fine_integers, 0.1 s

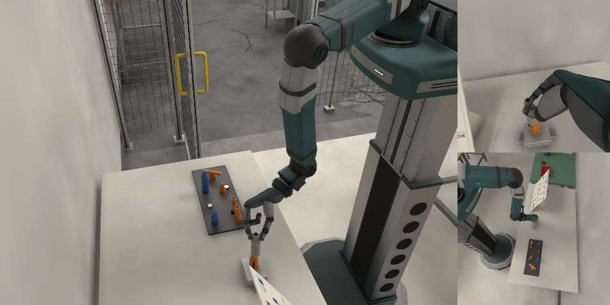R 500 226 933, 28 69 -67, 93 -37 0, 6, tips 16 31 124, 16 59 126, 7 44 65. Camera 707 887 1740, -16 -78 -60, -98 22 -2
49993,22575,93317,-20802,-14082,-9333,593,1574,3067,12422,1595,5923,12569,679,4397,6467

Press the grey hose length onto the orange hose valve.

50076,22377,93105,-20817,-14077,-9338,0,1575,3600,12291,1590,5344,12340,675,4397,6488
